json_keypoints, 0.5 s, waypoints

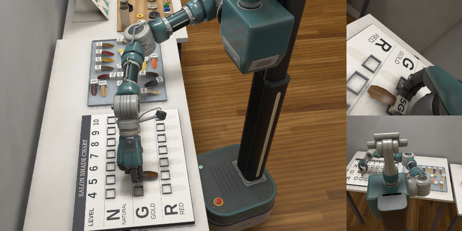R 534 264 46, -1 -1 -100, 26 97 -1, 23, tips 16 28 124, 23 66 125, 6 66 125, -10 42 56, -22 42 51. Base. Camera 669 978 1070, -23 -65 -73, -94 34 0
{"arm": {"points": [534.8, 264.9, 165.6, 528.5, 242.8, 45.9, 539.7, 284.7, 45.4], "thumb": [16.0, 27.8, 124.2], "index": [23.5, 66.2, 125.1], "middle": [5.8, 66.1, 125.0], "ring": [-10.5, 42.4, 56.2], "little": [-21.9, 41.8, 51.1]}, "base": [0.0, 0.0, 0.000]}

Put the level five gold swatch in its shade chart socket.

{"arm": {"points": [535.1, 265.7, 157.9, 528.2, 240.8, 38.2, 540.8, 288.2, 37.6], "thumb": [15.7, 24.4, 124.6], "index": [23.7, 69.6, 125.4], "middle": [6.0, 69.6, 125.4], "ring": [-10.7, 42.7, 55.9], "little": [-21.2, 41.0, 51.6]}, "base": [-0.2, -0.1, 0.000]}
